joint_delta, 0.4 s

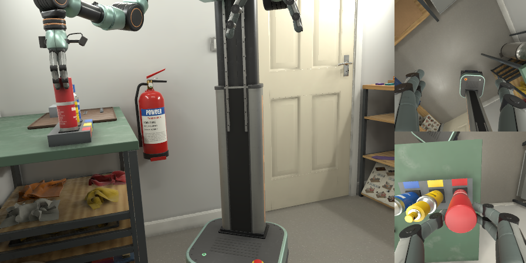R joints 35 13 63 11 -98 -43, 592 -348 1037, 0 0 -100, 79 61 0, 42, tips 0 -30 145, 12 29 146, -12 29 146. L joints 39 -1 76 -1 -115 90, 596 233 1133, 0 0 -100, 0 -100 0, 126, tips 0 75 145, 12 -74 147, -12 -74 147. Torso joints 943. Base. Camera 1331 357 1058, -91 -36 -20, -36 93 -6

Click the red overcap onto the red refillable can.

R502502513501485502508t500496500i500504500m500504500 B500500500
